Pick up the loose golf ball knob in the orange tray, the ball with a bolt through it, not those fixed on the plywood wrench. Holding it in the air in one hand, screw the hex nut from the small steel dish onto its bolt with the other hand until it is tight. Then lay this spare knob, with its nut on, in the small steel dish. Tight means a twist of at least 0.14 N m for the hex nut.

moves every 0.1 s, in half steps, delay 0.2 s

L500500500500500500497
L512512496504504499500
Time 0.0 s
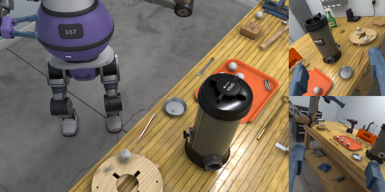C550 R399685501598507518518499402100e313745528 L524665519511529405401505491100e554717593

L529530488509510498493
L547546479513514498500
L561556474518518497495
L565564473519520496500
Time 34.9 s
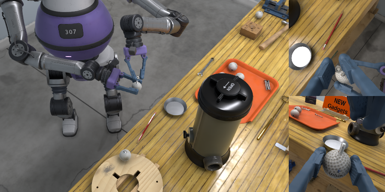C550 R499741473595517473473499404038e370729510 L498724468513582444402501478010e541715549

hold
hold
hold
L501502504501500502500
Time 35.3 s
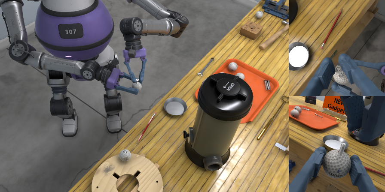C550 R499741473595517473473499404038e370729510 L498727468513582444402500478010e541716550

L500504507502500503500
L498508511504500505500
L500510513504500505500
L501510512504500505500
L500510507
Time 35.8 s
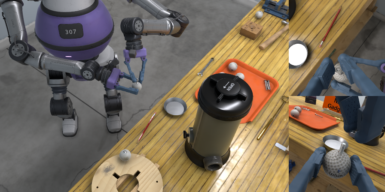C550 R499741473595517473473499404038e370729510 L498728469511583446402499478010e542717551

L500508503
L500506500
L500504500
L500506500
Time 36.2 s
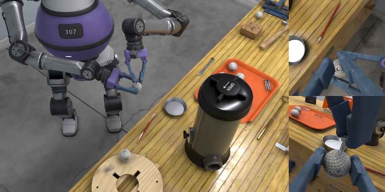C550 R499741473595517473473499404038e370729510 L498730471509584447403497478010e543717553

L500506500
L500504500
hold
L500502500
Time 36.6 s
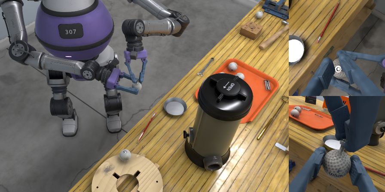C550 R499741473595518473473499404038e370729510 L498731471509584447402497478010e543718553

hold
hold
L500502500500500500508
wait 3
L500500500506500501500
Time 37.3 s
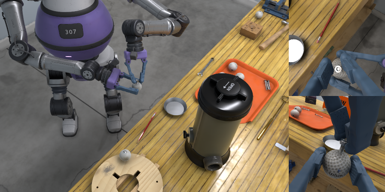C550 R499741473595517473473499404038e370729510 L498731471509584447402497478018e543718554

L500502503514502502500
L500502503521502504500
L498502504526500505500
L498504504530500507500e483486468
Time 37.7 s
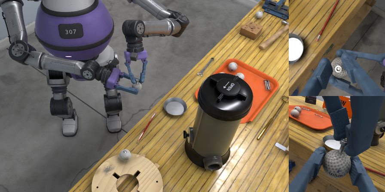C550 R499741473595517473473499404038e370729510 L498732471508587451402497479018e542717552

L499504506532500506500e491470472
L498504507532502506500e492466473
L498502507532502506500e490466473
L499502506529500506500e490468477
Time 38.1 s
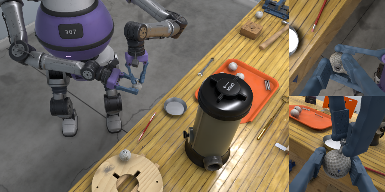C550 R499741473595517473473499404038e370729510 L498733472504596471402497478018e539714546

L499500506525500506500e494468482
R500500500 L498500504521500504500
L500500503515500504500e493482488
L498500501508500501500
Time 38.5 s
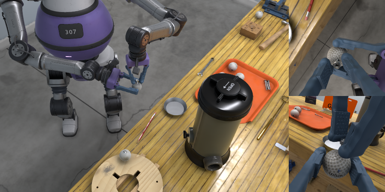C550 R499741473595517473473499404038e370729510 L497733473499600493402498478018e537706541

L501500502503500500500
hold
hold
hold
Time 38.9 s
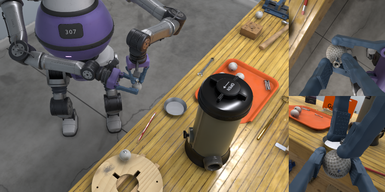C550 R499741473595517473473499404038e370729510 L497733474498600501402498478018e536704539

L500500500e503492500
L500500500500500500482e504490502
Le503490500
hold
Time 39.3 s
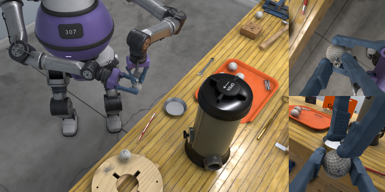C550 R499741473595517473473499404038e370729510 L497733474498600501402498478018e536703539

hold
hold
hold
L500500500500502500500
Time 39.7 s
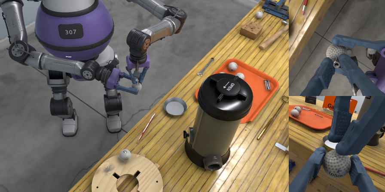C550 R499741473595517473473499404038e370729510 L497733474497600501402498478010e537702539

L500500500500516500500e502490499
L500500500500532500500e506482505
L500500500498544501500e509468506
L500500500498552501500
L500500500499556498500
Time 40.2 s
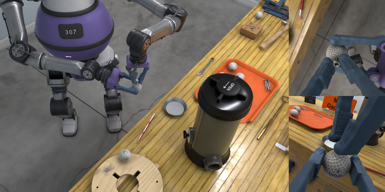C550 R499741472595517473472499404038e370730511 L497733474497600501400497494010e537700539

L500500500499552498500
L500500500500532500500
hold
L500500500500502500500
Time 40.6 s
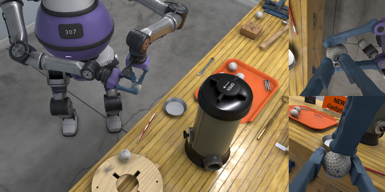C550 R499741473595517473473499404038e370730511 L497733474498600501405498531011e538697540

hold
L500500500500500500510
L500500500500500500505
hold
hold
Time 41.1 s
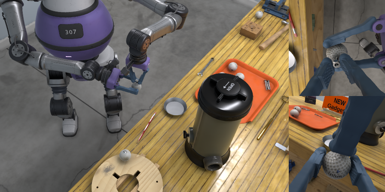C550 R499741473595517473473499404038e370730511 L497733474498600501406498533011e538697540

L500500500500496500500
L500500500500474500500
L500500500500448500500
L500500500500438500500
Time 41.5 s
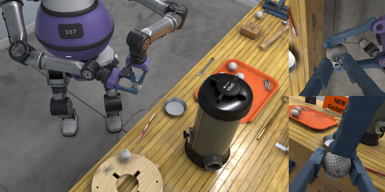C550 R499741473595517473473499404038e370729510 L497733474498600501405498532016e538697540

L500500500502440499500
L500500500502464499500
L500500500500488500500
hold
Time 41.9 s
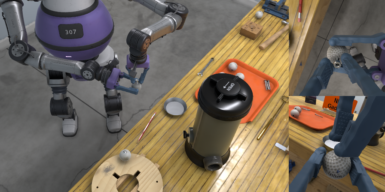C550 R499741473595517473473499404038e370729510 L497733474498600501400498490016e538698540

L500500500500500500484
hold
hold
hold
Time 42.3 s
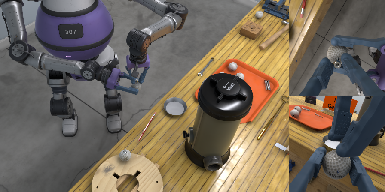C550 R499741473595517473473499404038e370729510 L497733474498600501401498485013e538698540

L500500500500508500500
L500500500498548501500
L501500502498576501500
L501500502500534500500
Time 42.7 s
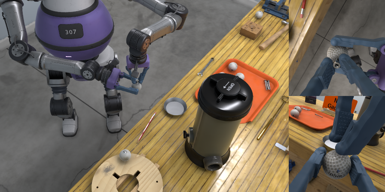C550 R499741473595517473473499404038e370729510 L497733474498600501401498487010e538698540

L500500500502484499500
L500500500500516500500
L500500500498562501500
L500500500500530500500
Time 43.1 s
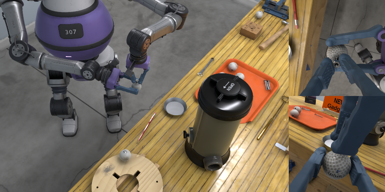C550 R499741473595517473473499404038e370729510 L497733474498600501401498511011e538698540

L500500500500484500500
L500500500500516500500
L500500500497562500500
L500502500500530500500
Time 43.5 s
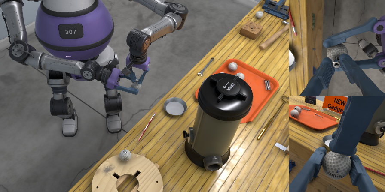C550 R499741473595517474473500404038e370729510 L497733474497600501404497528011e538697540

L500500500500476500500
L500500500500468500500
hold
hold
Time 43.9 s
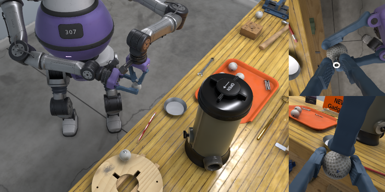C550 R499741473595517474473500404038e370729510 L497733474497600501409497542011e538697540

L500502500500498500510
L500500500500498500505
L500500500
hold
